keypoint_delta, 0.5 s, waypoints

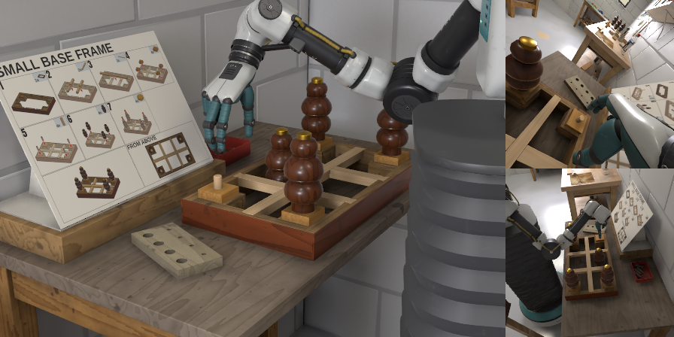R -40 412 1319, 0 100 0, -58 0 -82, 83, tips 15 -3 124, 24 95 126, 7 96 125, -10 40 66, -21 39 59. Base. Camera 566, 0 34 94, 100 1 0

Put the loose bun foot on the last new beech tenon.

R589490606475500512523500487t500500500i500500500m500500500r500500500l500500500 B500500500
